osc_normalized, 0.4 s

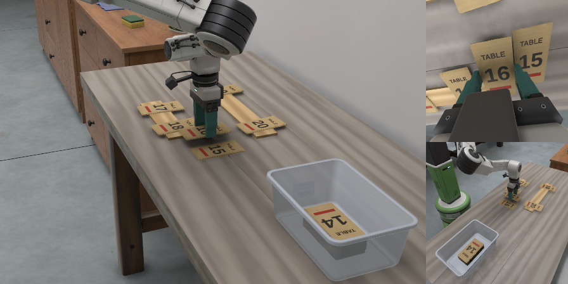R 672 52 836, 0 0 -100, -1 -100 0, 66. Base. Camera 113 -1283 1498, 36 82 -44, 92 -40 0

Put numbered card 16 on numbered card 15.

[0.006, -0.112, 0.001, 0.001, -0.001, 0.007, -0.37, 0.000, 0.000, 0.000]
